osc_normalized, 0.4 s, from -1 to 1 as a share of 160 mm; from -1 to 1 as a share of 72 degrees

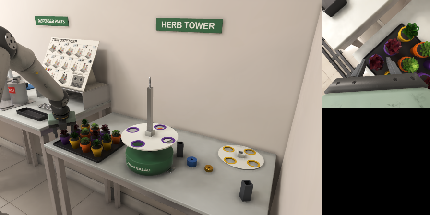R 556 385 59, 25 33 -91, 79 -61 -1, 60. Base. Camera -58 -470 560, 82 45 -35, 49 -87 2

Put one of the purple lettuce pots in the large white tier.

[0.003, 0.006, -0.019, -0.007, -0.003, 0.000, 0.24, 0.000, 0.000, 0.000]
